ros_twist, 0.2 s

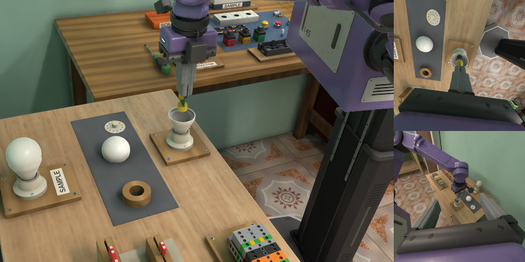R 365 -68 431, 43 76 -48, 90 -36 24, 94. L 481 133 153, 0 0 -100, -98 -19 0, 0. Camera 682 852 626, -25 -75 -61, -97 25 9

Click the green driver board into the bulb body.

right_twist: {linear: {x: 0.000, y: 0.000, z: 0.000}, angular: {x: 0.00, y: 0.00, z: 0.00}}
right_gripper: {position: 0.094}
left_twist: {linear: {x: 0.000, y: 0.004, z: -0.089}, angular: {x: 0.00, y: 0.00, z: 0.00}}
left_gripper: {position: 0.000}
